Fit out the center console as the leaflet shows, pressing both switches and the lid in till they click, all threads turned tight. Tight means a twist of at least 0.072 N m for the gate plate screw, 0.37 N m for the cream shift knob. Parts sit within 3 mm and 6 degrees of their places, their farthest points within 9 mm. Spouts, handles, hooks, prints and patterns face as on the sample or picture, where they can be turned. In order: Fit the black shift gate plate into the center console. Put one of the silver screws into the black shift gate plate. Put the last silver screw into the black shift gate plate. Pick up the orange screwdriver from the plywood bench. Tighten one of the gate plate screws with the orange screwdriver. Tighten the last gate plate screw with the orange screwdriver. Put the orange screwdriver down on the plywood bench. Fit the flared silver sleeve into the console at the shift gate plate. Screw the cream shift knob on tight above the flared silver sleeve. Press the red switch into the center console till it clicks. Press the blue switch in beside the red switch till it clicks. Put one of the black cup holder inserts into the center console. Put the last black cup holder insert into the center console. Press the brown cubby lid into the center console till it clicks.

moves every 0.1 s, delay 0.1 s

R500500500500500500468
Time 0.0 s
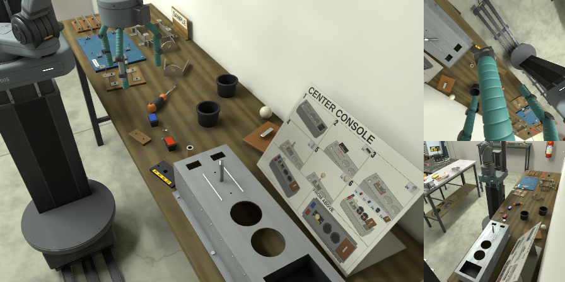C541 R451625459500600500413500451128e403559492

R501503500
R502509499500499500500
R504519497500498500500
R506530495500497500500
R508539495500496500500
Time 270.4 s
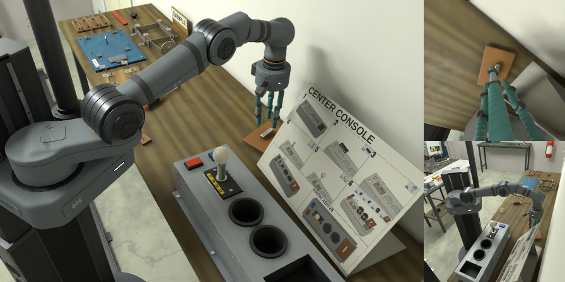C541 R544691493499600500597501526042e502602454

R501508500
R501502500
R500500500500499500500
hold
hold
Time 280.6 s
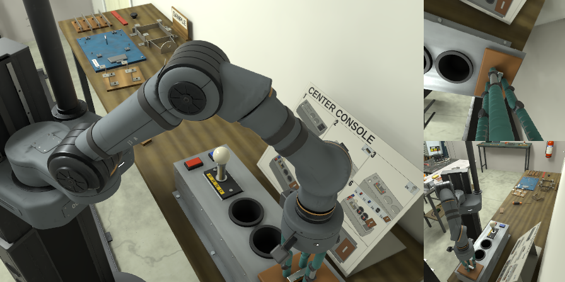C541 R545678352501600499600499498034e496572362

hold
R500501499
hold
hold
R500497499
R500491499
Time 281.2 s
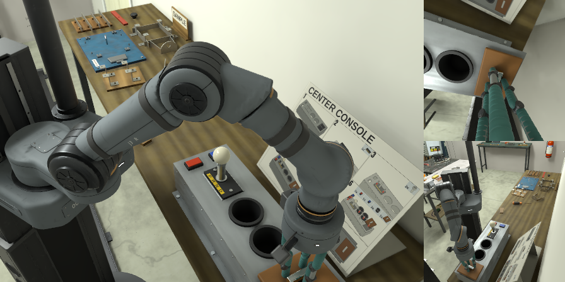C541 R545678352500600500600500498035e496572362

R500480500
R499471500
R495463498
R491460496500500501540
R488463493500500500540
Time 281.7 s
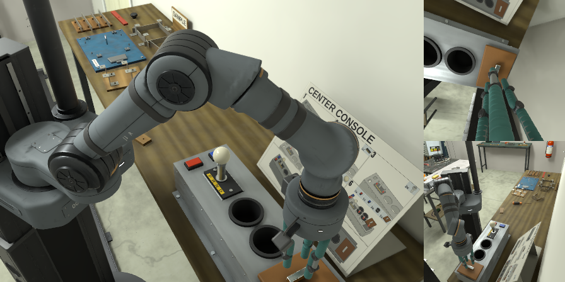C541 R544666351500600499600500498035e491567363

R487471493500500500540
R489480494501500501540
R493488497501500501540
R498495499500501501535
hold
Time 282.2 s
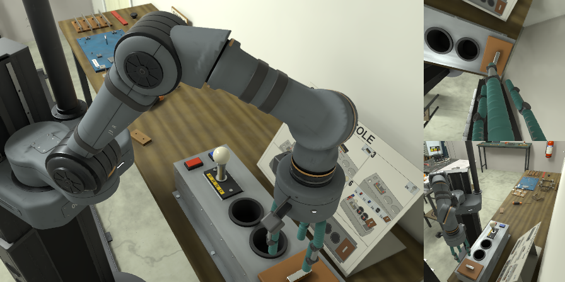C541 R538651348501600500600499498064e483561363

R500501500
hold
hold
hold
hold
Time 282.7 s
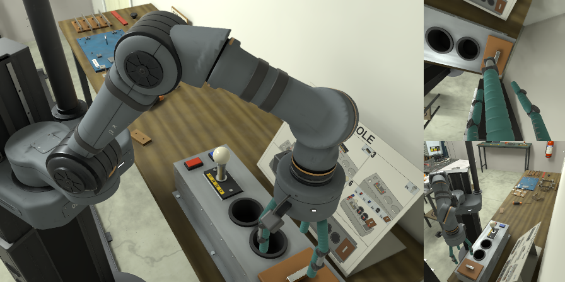C541 R538651348500600500600500497090e483562363

hold
hold
hold
hold
hold
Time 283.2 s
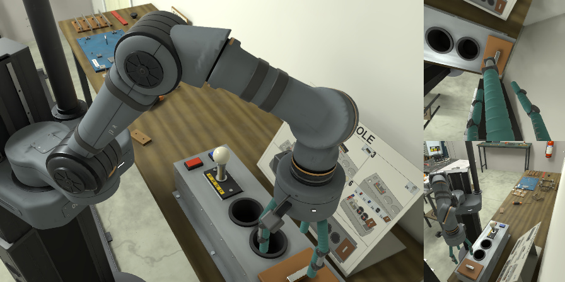C541 R538651348500600500600500497090e483562363

done
